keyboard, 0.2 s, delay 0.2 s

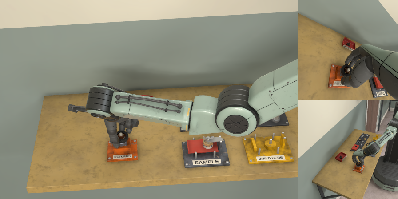R -130 1029 1095, 0 100 -1, 36 1 93, 49, tips 18 21 149, 31 89 150, 8 90 150, -14 50 69. Camera 1094, -3 63 77, 100 4 0

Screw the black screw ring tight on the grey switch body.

> s1 q15 z2 ring 0 0 2
